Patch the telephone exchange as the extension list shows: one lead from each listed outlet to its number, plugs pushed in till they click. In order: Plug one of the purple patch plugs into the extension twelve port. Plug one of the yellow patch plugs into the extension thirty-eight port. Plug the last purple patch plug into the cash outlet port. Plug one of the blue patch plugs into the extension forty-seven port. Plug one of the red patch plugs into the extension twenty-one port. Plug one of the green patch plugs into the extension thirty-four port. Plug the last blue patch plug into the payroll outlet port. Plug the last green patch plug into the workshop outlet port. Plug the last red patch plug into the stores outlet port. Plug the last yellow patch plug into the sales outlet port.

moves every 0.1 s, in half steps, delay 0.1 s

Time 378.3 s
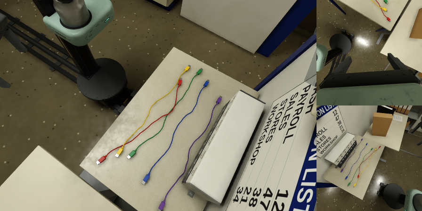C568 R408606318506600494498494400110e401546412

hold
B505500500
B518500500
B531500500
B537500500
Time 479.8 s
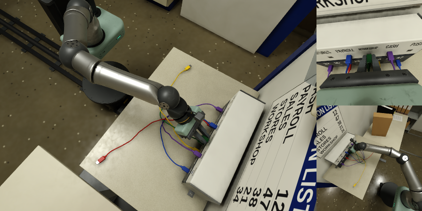C568 R552665284566562457446500416015e432631348

R512498491
R508498493
R504498495
R501498498
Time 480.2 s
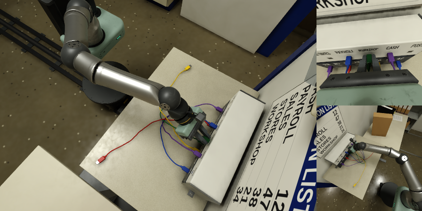C568 R553665283566562457446500416015e433631348

R497498500
hold
R497498500
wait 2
R500500500
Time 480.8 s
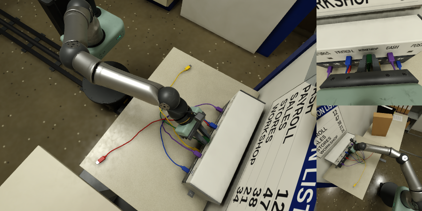C568 R553665283567561457446500416015e432631348

hold
hold
hold
R499500502500500500511
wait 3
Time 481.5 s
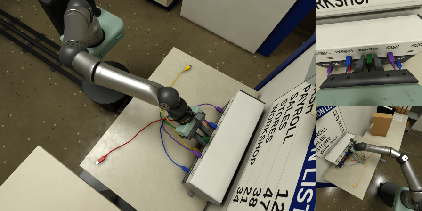C568 R553665283567561457446500416026e432631348

R498498499
R494492501
R488484506
R480474507500504500500
R471464506500508500505
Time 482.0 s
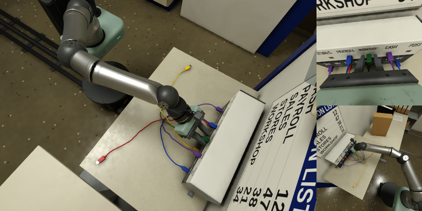C568 R552664284567561457445500416026e431629348

R460458503500514500500
R451456499500520500507
R443456493500526500500
R438462487500530500503
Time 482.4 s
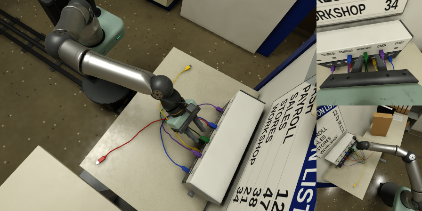C568 R543655285562560450437500422036e424619351

R435470484500534500500
R433482483499536502500
R430492483499536502500e482464521
R429500482502536501500
